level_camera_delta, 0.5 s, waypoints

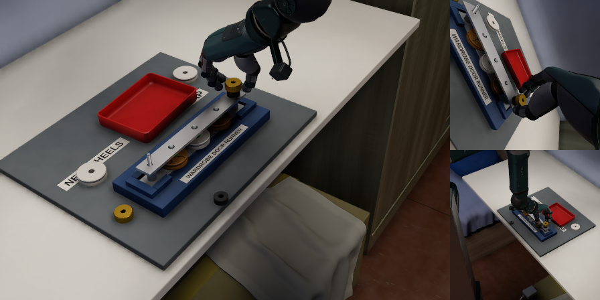R -6 548 808, 8 95 32, -94 -3 33, 30, tips 16 24 124, 24 69 125, 7 70 125. Base. Camera 639, -2 65 76, 100 3 0

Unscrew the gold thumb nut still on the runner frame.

R501500501482524509504t500498500i500502500m500501500 B500500500
